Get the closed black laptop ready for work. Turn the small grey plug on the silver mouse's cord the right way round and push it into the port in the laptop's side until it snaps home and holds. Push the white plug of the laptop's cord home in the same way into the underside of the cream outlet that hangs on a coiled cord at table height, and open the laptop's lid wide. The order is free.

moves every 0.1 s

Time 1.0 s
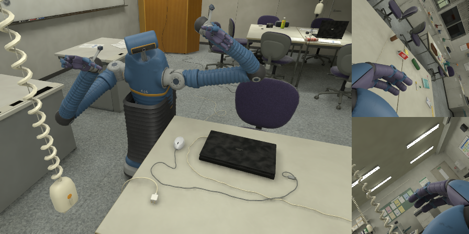C530 R402576491552490415419463454116t515473639i523611642m506611642r489611637e323688570 L545547503474489404415456529116t515527639i523389642m506389642r489389637e627617590

R499498502 L499498502
Li499500500m500502500
Li497500500m499521499r500512501
Li495500500m498554482r499550491
Li494500500m500567458r500572464
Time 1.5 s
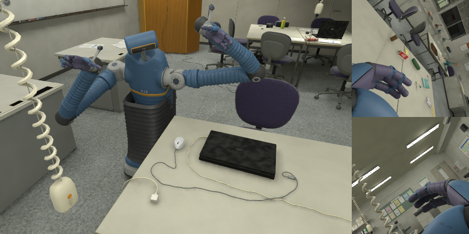C530 R402576491552490415419463454116t515473639i523611642m506611642r489611637e323688570 L545547503474489404415456529116t515527639i521389642m505404642r489397638e627617590

Li495500500m502550443r502561437
Lr502528445
Lr501506472
Lm500500495r501500492
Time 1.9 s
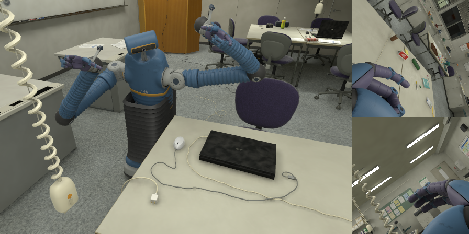C530 R402576491552490415419463454116t515473639i523611642m506611642r489611637e323688570 L545547503474489404415456529085t515527639i515389642m507466582r491469573e627617590

Lm500500498
Ri499500500m500498500
Ri497500500m499475498r500488501 Lr500500499
Ri495500500m499442479r499450491
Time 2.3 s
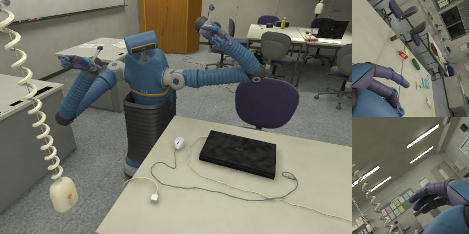C530 R402576491552490415419463454115t515473639i521611642m505594641r489603638e323688570 L545547503474489404415456529085t515527639i515389642m506466580r491469571e627617590

Ri494500500m500433453r500428464
Ri495500500m501454450r502439437
Rm502482463r502472445
Rr502494471
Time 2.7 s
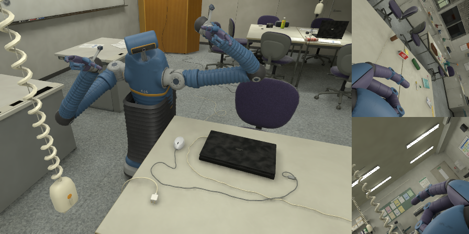C530 R402576491552490415419463454085t515473639i515611642m506535585r491531575e323688570 L545547503474489404415456529085t515527639i515389642m506466580r491469570e627617590

Rm500499492r501500492
hold
Rr500500499
L500498501
L501499501
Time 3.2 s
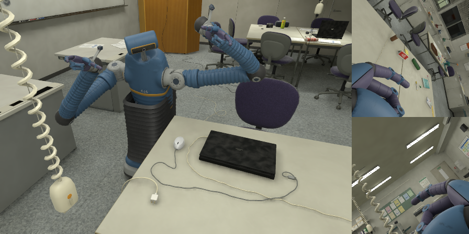C530 R402576491552490415419463454085t515473639i515611642m506534581r491531571e323688570 L545547503474489404415456529085t515527639i515389642m506466580r491469570e627617590

L502500500
L503500500501500500500
L504501499501499500500
L504502499501499500500e502504502
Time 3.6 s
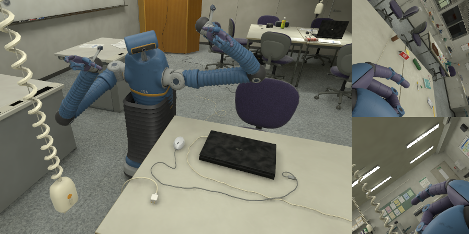C530 R402576491552490415419463454085t515473639i515611642m506534581r491531571e323688570 L547548502474490404415456528085t515527639i515389642m506466580r491469570e628618590

L505503498e501505502
L506503498501499500500e502506502
L507505496502499500500e502507501
L508504496502499500500e502508500
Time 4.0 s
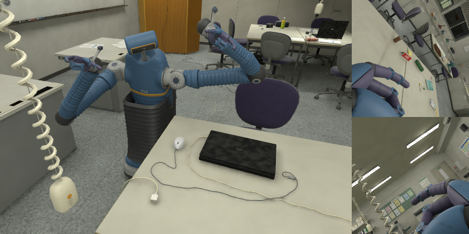C530 R402576491552490415419463454085t515473639i515611642m506534581r491531571e323688570 L549550500475492403414455526085t515527639i515389642m506466580r491469570e629620592

L508505496502500500500e502509501
L508507495503500500500e502510500
L509507495503499500500e501510498
L509508494503499500500e502511499
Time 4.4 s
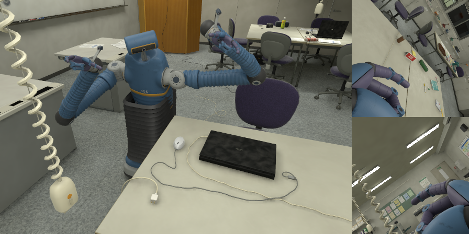C530 R402576491552490415419463454085t515473639i515611642m506534581r491531571e323688570 L554554498476495403414454523085t515527639i515389642m506466580r491469570e629623592

L509509494503500500500e501511499
L509509493503500500500e502511500
L509510493503500500500e501511499
L508511492503500500500e501512498
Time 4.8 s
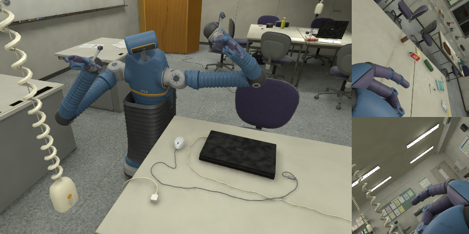C530 R402576491552490415419463454085t515473639i515611642m506534581r491531571e323688570 L558559494476500403414453521085t515527639i515389642m506466580r491469570e630627592

R499499501 L507512491503500500500e500512496
L506512491504500500500e500512495
L505512491504500500500e499512493
L504513490504501500500e499513493
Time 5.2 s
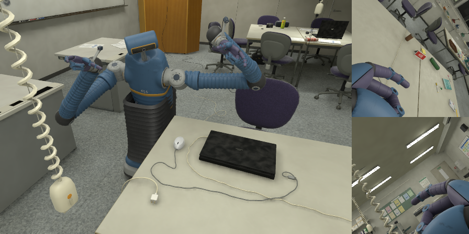C530 R402576490552490415419463454085t515473639i515611642m506534581r491531571e323688570 L561566489476505403414452519085t515527639i515389642m506466580r491469570e630632591

L504512490503501500500e499512494
L503512489503501500500e499512493
L501513488504502500500e498512490
L499513488504502499500e498511490
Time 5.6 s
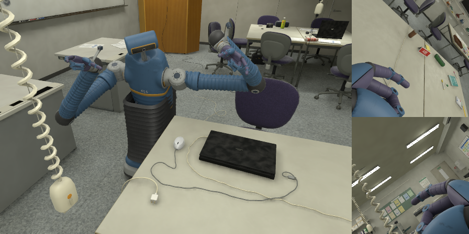C530 R402576491552490415419463454085t515473639i515611642m506534581r491531571e323688570 L562572484474510404415451518085t515527639i515389642m506466580r491469570e630636589

L497513489504502499500e497511490
L496512489504502499500
L496511488504502499500e497509491
L495510488503502499500e497507491
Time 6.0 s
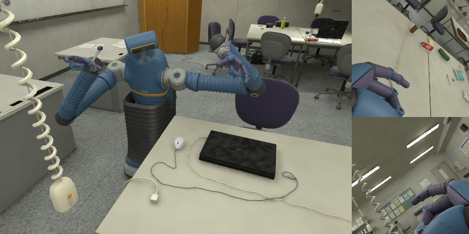C530 R402576490552490415419463454085t515473639i515611642m506534581r491531571e323688570 L561579478471517406414451518085t515527639i515389642m506466580r491469570e629640585

L493510488503503498500e495508489
Re501502500 L491510488504503498500e496505489
L490509488503503498500
L489508488503503498500
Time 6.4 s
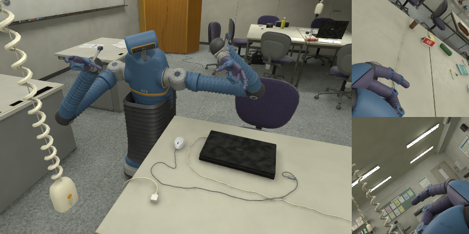C530 R402576490552490415419463454085t515473639i515611642m506534581r491531571e323688570 L558585473468521408414453519085t515527639i515389642m506466580r491469570e627642581

Re501501499 L488509487504503498500e495501488
L488509489503503498500e496499492
L489507490503503497500e496500491
Re501501501 L488507490503503496500e496499491
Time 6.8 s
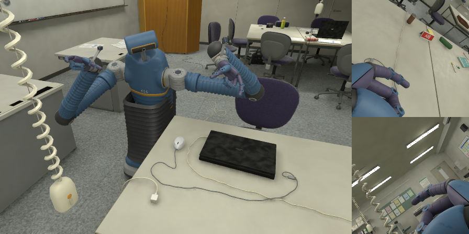C530 R402576491552490415419463454085t515473639i515611642m506534581r491531571e323687570 L553589468464527411413455521085t515527639i515389642m506466580r491469570e625642576

L487507491502503496500e497498491
L486507491501502495500e496500489
L485507491501502493500e495499488
L484508492501502492500e495499489
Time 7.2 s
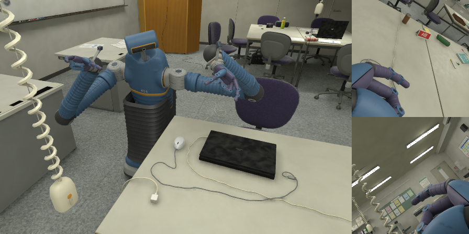C530 R402576490552490415419463454085t515473639i515611642m506534581r491531571e323687571 L547594463464532413411461523085t515527639i515389642m506466580r491469570e623642572

L484508492500502492500e495498489
L483508492500502490500e494497489
Re503504498 L483508493500501489500e493497488
L483507494499501490500e494497489
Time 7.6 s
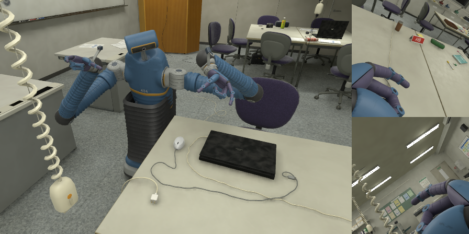C530 R402576491552490415419463454085t515473639i515611642m506534581r491531571e323687571 L541599459467538414407475525085t515527639i515389642m506466580r491469570e620640567

L483507494499501490500e495498489
L484504495499501490500e494497489
L486504498499501491500e495497491
L488505498499501492500e496498493
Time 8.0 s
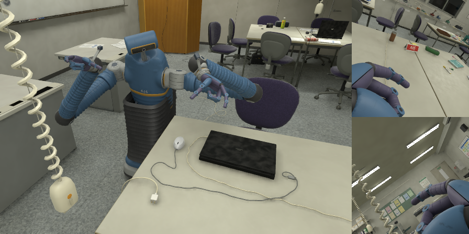C530 R402576491552490415419463454085t515473639i515611642m506534581r491531571e323688570 L534602457471541414404489527085t515527639i515389642m506466580r491469570e618639563

L489503498499501493500e497498494
L490502499499501494500e496499494
L492501500499500496500e498498495
L495500500499500497500
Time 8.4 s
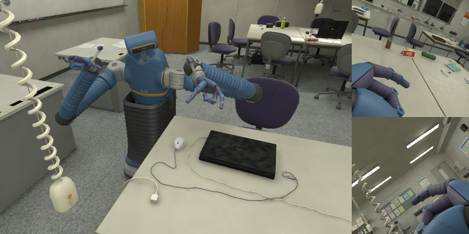C530 R402576490552490415419463454085t515473639i515611642m506534581r491531571e323688570 L531604456474542413404498528085t515527639i515389642m506466580r491469570e616637561

L496499501
L498499501500500499500
L499498501500500499500
hold
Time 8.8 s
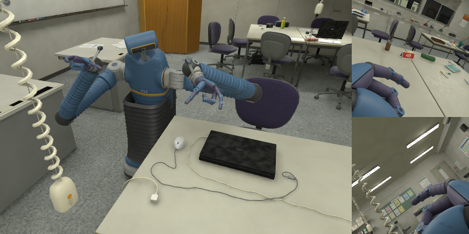C530 R402576490552490415419463454085t515473639i515611642m506534581r491531571e323688570 L530605456475543413404500528085t515527639i515389642m506466580r491469570e616637561

hold
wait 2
L499496502
L499495503
hold
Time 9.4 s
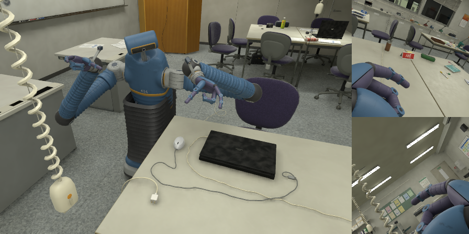C530 R402576490552490415419463454085t515473639i515611642m506534581r491531571e323688570 L530604456475543413404500528085t515527639i515389642m506466580r491469570e616637560

hold
hold
R501501500503501500500t500503501i500497500 L492505497501500500500t500497501i500503500
R503504499506503500500t500506502i500493500 L484514493503499499500t500494502i500507500
